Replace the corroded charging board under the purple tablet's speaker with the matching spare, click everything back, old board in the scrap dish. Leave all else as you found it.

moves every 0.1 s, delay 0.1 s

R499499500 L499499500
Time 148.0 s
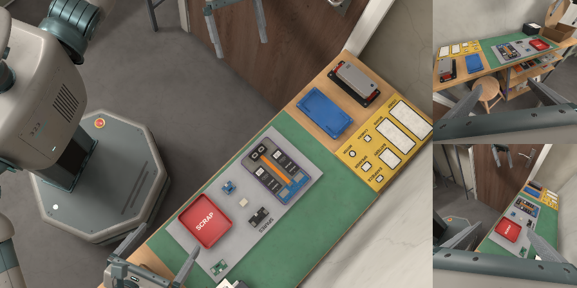C573 R475746270537566565591487461128e396760197 L521759400525563427410488459128e448756501

R499498500 L499497500
R499495500e501496500 L499494500e501494500
R499489500e500490500 L499489500e501489500
R498483500e500484500 L499483500e500482500
R498477499e500478500 L498477500e500477500
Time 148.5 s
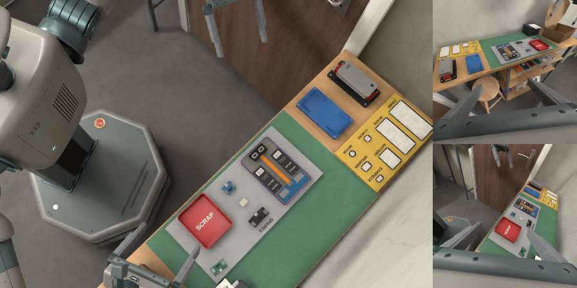C573 R475745270537566565591488461128e397759197 L521757400525563427410487459128e449754501

R498472500e501474500 L498472500e501472500
R499467499e503470500 L498466499e503468500
R499467500e503470500 L499466499e503467500
R499468500e503470500 L499467500e502468500
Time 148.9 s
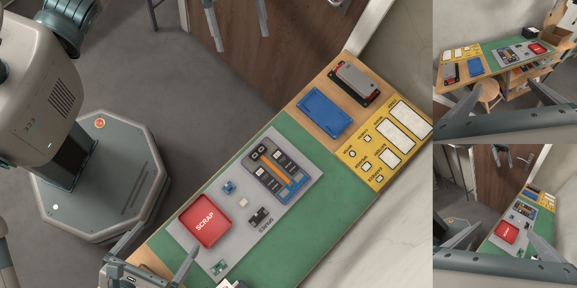C573 R475735270537566565591488461128e397748197 L521747400525563427410487458128e449744501

R499470500e502472500 L499470500e501470500
R499472500e501473500 L499472500e500472500
R499472500e500474501 L499472500e501471500
R499472500e500473501 L499472500e500471500
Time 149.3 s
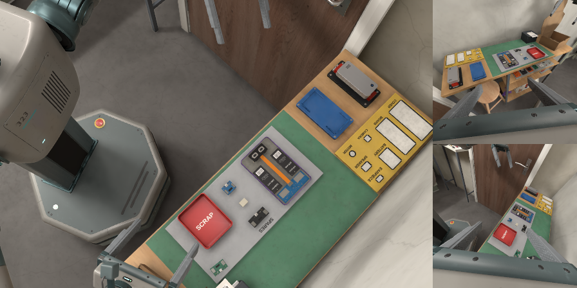C573 R475725270537566565591488461128e397739197 L521738400525563427410487458128e449734501

R498471500e500472500 L498470500e500469500
R498470499e500471500 L498470500e501469500
R498471499e500472500 L498471500e501470500
R499471499e501472500 L499471499e501470500
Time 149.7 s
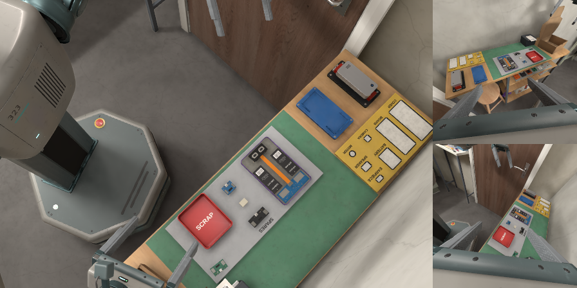C573 R475717271537566565591488461128e397732197 L521730400525563427410487458128e449727501

R499471500e501473500 L499471499e501470500
R499472500e501473501 L499471500e501471500
R499472500e500473501 L498471500e500471500
R498471500e500472500 L498470500e501470500
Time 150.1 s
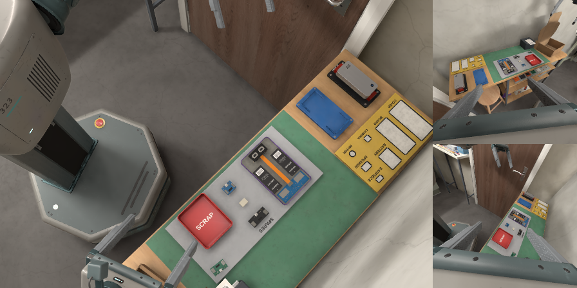C573 R475708270537566565591488461128e397723197 L521720400525563427410487458128e449718501

R498471500e501472500 L498471500e501470500
R498472500e501473500 L499472500e501471500
R499472500e501474501 L499472500e501472500
R499472500e501473501 L499471500e501471500
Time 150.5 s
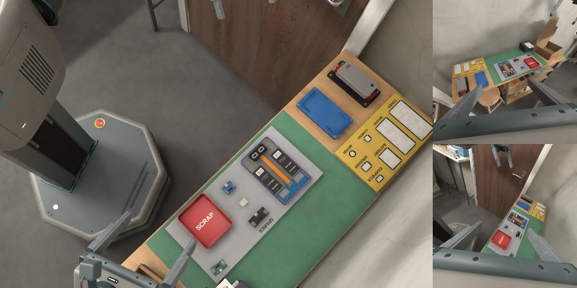C573 R475699270537567565591488461128e397714197 L521711400525563427410487458128e449709501

R499471500e501473501 L499471500e501470500
R498472499e500472500 L498471500e500470500
R498474499e499474500 L498474500e500471500
R498478499e497477501 L498478499e499475500
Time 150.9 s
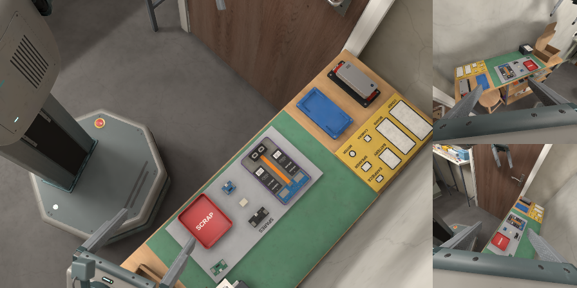C573 R475690271537566565591488461128e397705197 L521702400525563427410487459128e449700501

R499484500e498483501 L498484499e499481500
R499490500 L499490499
L499495500
hold
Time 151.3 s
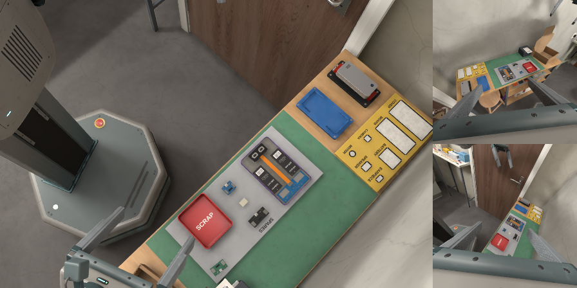C573 R475684270537567565591488461128e396698197 L521696400525563427410487459128e448693501

hold
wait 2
B500502494
B499507482
B498514464
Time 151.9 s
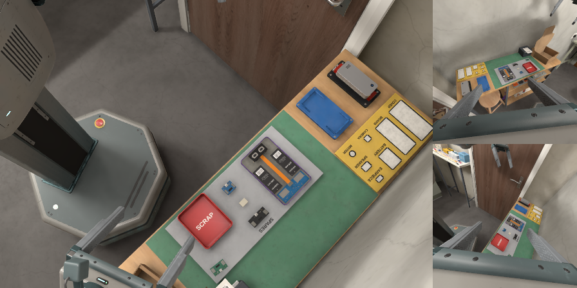C573 R474684270537566565591488460128e393698198 L521696399524563426409488459128e452693500

B498521449
B498526437
B498529431
B498529428
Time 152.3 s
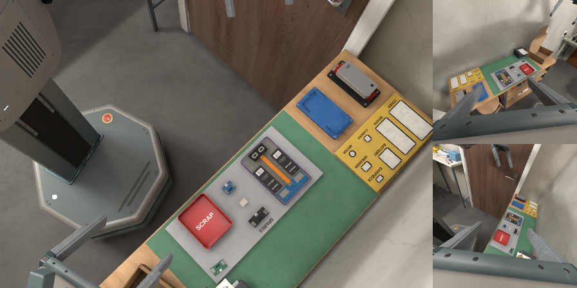C573 R464684264545566560585488449128e377698203 L528696387515563424405488471128e470693496

B498528430
B498525437
B498521448
B499514463
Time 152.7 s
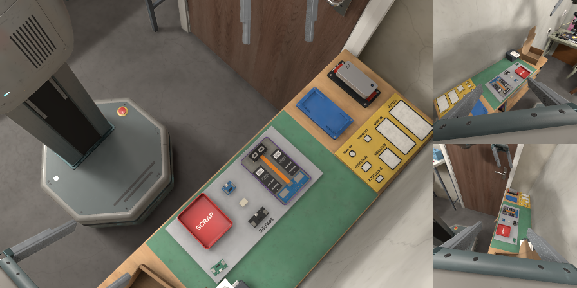C573 R449684259556567549573488433128e351698216 L535696367499563422401487491128e500693485

B499507479
hold
hold
hold
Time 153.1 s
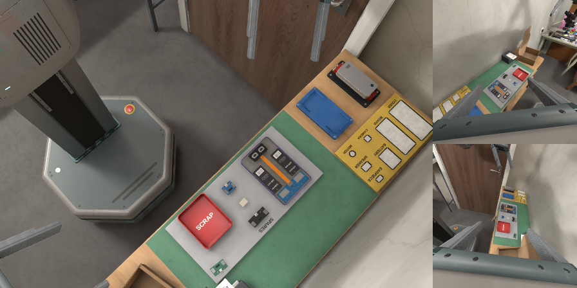C573 R443684258560566545568488428128e342698222 L537696359494563423401487498128e510693479

hold
hold
R507507507500500500494
R516516512501500500483
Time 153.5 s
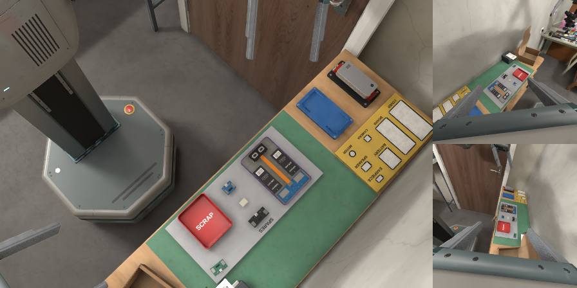C573 R443684258560566545568488428128e342698221 L536696359494563423401487498128e510693479

R527528520501500501500
R535536524501500501488
R540540528501500501500
R542542530501500501489 L498501501500500500496
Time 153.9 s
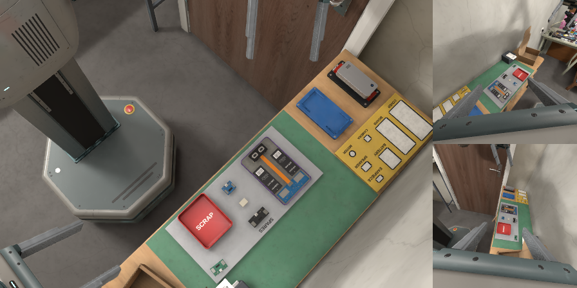C573 R450691263559567546569489428099e348703223 L536696359494563423401488498128e510693480

R542543531501500501500 L496510503501498500500
R542543531501500501489 L494521505503495500495
R541544531501500501500 L492534507505492500500
R542543530501500501488 L490544508506490500493
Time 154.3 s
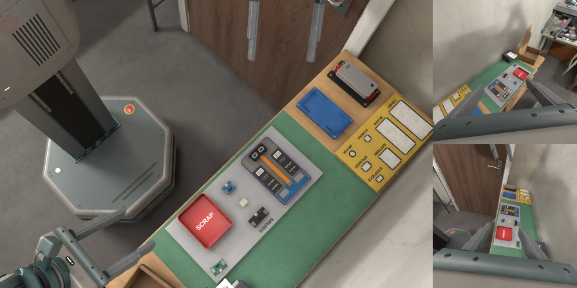C573 R466707274557567547569491428077e363714229 L536700360496565424401487494119e507697480

R542543530501500501500 L489551509507488501500
R542543530501500501489 L488555509507487501493
R542543530501500501500 L489557507508487501500e480517508
R542543530501500501489 L489559504508486500492e484513505
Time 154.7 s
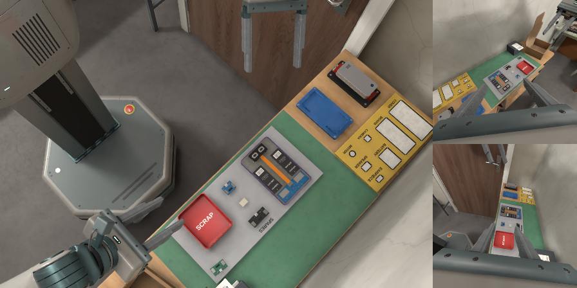C573 R479720283556567548570493428054e371721234 L533715362504569428402487482105e502703482

R542543530 L490559499509486500500
R542543530501500500488 L491559494509485501492
R542543530502500501500 L494556487509485501500
R542543529502500501489e533520533 L496553480509485501493
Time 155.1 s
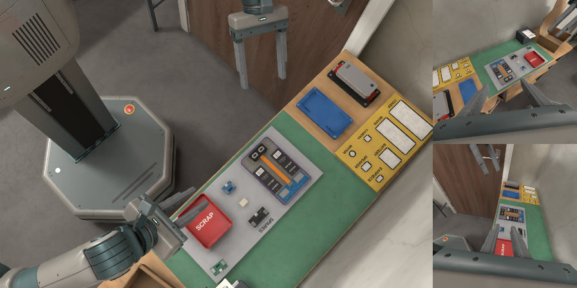C573 R495736294555567550570495429031e385730245 L530737362516577438408489463089e498708482

R541541528 L499547474508486500500e522530459
R540539527501501500490 L501542469508486500493
R539540527501501501500 L502538464508487500500
R539540528501501501497 L502536460508487501494
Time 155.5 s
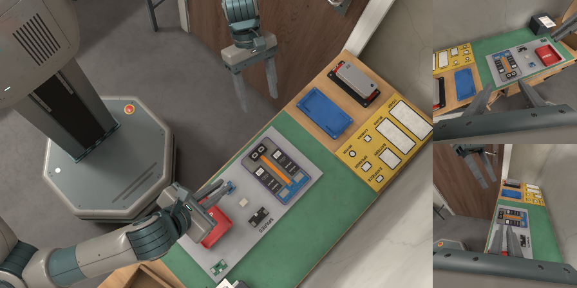C573 R508749302554567551570498429010e393734253 L531752355524582448414492449075e504716472

R540542529 L502535457507488501500
R540543531500500500495 L503535457507488501496
R538544532500500500500 L503534460506489500500
R536543532 L502533466506490500500
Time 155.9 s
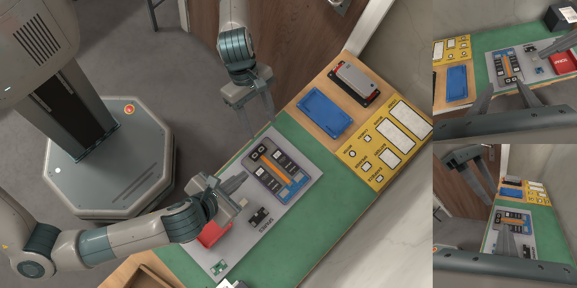C573 R523765313553567552570500429000e406737267 L532765340530587460423497436065e506737444

R531539528 L500532476504493500500
R525531523 L499529487
R516520515 L499521495
R507510509
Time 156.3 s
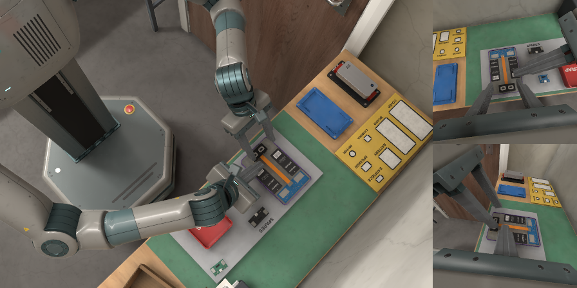C573 R533778322553567552571500429000e414738277 L533776332533588466429500430065e503743435

L499503500
hold
hold
hold
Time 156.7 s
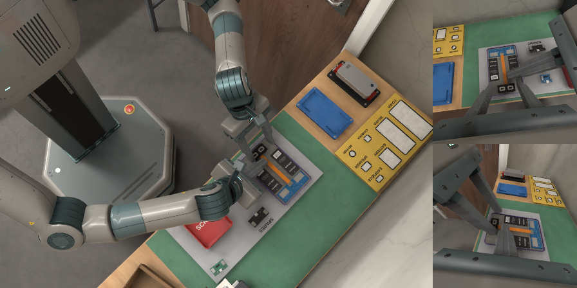C573 R534779324553567552570500429000e414738278 L533778332533588466429500430065e502744435

hold
hold
R498497499 L497498500
hold
R498497499
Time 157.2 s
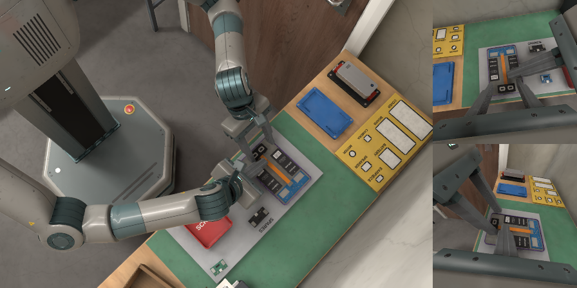C573 R534779324553567552570500429000e414738278 L533778332533588466429500430065e502744435

L498498500
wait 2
R498506500 L499505500
R497514500501500500500 L499511499
R497519500 L498516499
